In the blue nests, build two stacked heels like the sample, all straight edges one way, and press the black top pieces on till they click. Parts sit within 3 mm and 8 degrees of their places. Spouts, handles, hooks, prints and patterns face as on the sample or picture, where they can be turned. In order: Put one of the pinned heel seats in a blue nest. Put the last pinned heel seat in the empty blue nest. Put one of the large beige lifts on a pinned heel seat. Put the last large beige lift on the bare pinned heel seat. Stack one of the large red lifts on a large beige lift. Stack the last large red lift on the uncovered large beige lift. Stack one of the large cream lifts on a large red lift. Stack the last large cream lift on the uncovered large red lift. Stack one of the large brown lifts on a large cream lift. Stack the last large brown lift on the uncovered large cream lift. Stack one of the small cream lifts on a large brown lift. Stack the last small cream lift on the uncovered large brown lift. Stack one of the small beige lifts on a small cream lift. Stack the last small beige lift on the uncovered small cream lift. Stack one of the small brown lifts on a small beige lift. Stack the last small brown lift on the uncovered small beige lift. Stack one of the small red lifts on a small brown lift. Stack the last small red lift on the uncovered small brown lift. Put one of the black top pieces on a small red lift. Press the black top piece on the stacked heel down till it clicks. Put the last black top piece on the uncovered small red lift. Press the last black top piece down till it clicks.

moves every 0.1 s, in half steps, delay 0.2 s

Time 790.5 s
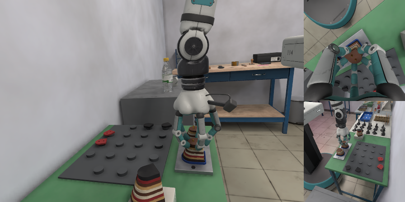C514 R525559361501600500402500522038t500473647i526492646m516522647r484521646l475492646e558400357

Ri501500500m500501500l499500500
Rt500497500i503499500m501502500r498503500l497499500
Rt500496500i504498500m502503500r497504500l496498500
Ri502499500l498499500
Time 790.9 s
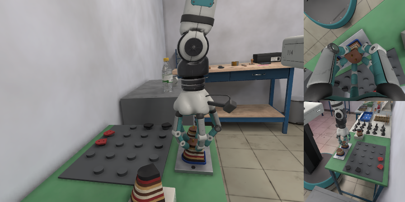C514 R525559361501600500402500522042t500470647i528491647m517523647r484523646l473492646e558400357

R502496500l499499500
R502480500l499500500
R502464502i501500500
R500452504500498502500m500501500
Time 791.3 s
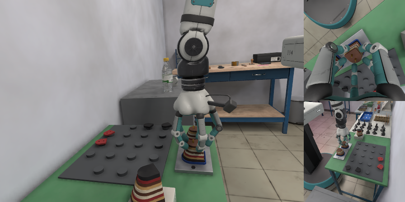C514 R525558360501600500402501522049t500467647i530490647m519526647r481526646l470490646e559399357

R492452508500494502500t500499500m501501500r499501500l498499500
R469470523500486500500t500497500i503499500m502503500r498502500l496499500
R443490539500476498500r498502500
R419498556500464500500
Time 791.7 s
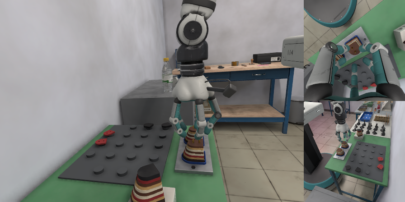C514 R520549364500600500401500515053t500465647i532490647m520527647r480528646l467490646e566395357

R406498568500458500500
R400498572500454500500
R398500570500454500500
R398500570500454502500
